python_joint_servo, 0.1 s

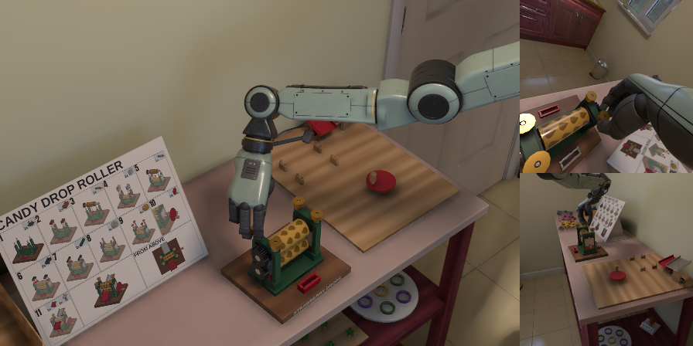R joints -29 55 28 37 -83 -91, 607 440 172, 0 0 -100, -44 90 0, 18, tips 19 37 148, 31 75 150, 8 73 149, -13 48 79. Torso joints 829. Base. Camera -197 1321 1358, 51 -56 -66, -74 -67 0
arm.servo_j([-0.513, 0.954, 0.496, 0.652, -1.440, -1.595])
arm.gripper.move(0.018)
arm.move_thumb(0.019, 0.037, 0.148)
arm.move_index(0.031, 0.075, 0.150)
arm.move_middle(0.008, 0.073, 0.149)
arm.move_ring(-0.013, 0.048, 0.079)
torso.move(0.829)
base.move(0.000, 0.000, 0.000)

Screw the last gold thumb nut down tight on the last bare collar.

arm.servo_j([-0.514, 0.951, 0.505, 0.652, -1.443, -1.589])
arm.gripper.move(0.002)
arm.move_thumb(0.024, 0.075, 0.132)
arm.move_index(0.028, 0.057, 0.144)
arm.move_middle(0.007, 0.059, 0.142)
arm.move_ring(-0.013, 0.048, 0.075)
